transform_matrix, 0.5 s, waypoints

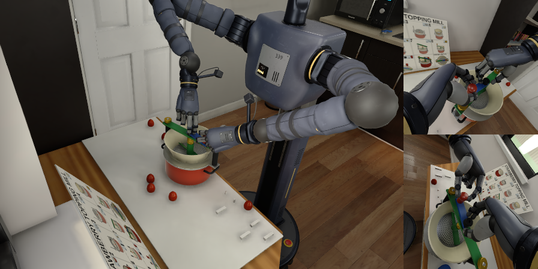R 400 -70 213, 0 -1 -100, 57 82 -1, 32, tips 15 23 125, 24 70 125, 6 70 126, -10 40 66, -21 39 59. L 392 8 224, -18 -78 -60, -98 22 0, 19, tips 15 -28 124, 24 -61 125, 6 -64 125, -10 -43 56, -22 -42 51. Camera 925 634 827, -51 -62 -59, -80 59 6
right matrix: -0.824 0.567 0.001 0.400 0.567 0.824 -0.009 -0.070 -0.006 -0.007 -1.000 0.213; gripper: 0.032; thumb: 0.015 0.023 0.125; index: 0.024 0.070 0.125; middle: 0.006 0.070 0.126; ring: -0.010 0.040 0.066; little: -0.021 0.039 0.059
left matrix: -0.130 -0.976 -0.177 0.392 -0.590 0.220 -0.777 0.008 0.797 0.003 -0.604 0.224; gripper: 0.019; thumb: 0.015 -0.028 0.124; index: 0.024 -0.061 0.125; middle: 0.006 -0.064 0.125; ring: -0.010 -0.043 0.056; little: -0.022 -0.042 0.051

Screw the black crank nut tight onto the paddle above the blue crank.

right matrix: -0.935 0.356 0.002 0.402 0.355 0.935 -0.004 -0.069 -0.003 -0.003 -1.000 0.213; index: 0.024 0.069 0.125; little: -0.021 0.039 0.058
left matrix: -0.132 -0.975 -0.179 0.392 -0.589 0.222 -0.777 0.009 0.797 0.003 -0.604 0.224; gripper: 0.005; thumb: 0.015 -0.038 0.122; index: 0.023 -0.054 0.124; middle: 0.006 -0.061 0.124; ring: -0.010 -0.043 0.057
